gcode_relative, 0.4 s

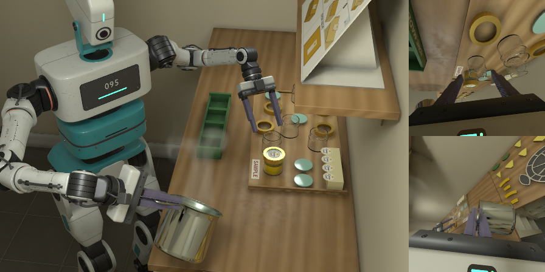R 637 -106 289, 20 82 -54, 18 -58 -80, 6. L 354 473 95, 68 -19 -71, 27 96 0, 86. Base. Camera 1497 -656 1290, -63 47 -61, 61 80 -1

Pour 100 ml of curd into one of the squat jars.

T1 G91 G1 X0.0 Y0.0 Z0.0 A0.0 B0.0 C0.0 S0.0
T2 G91 G1 X20.1 Y-3.5 Z-38.6
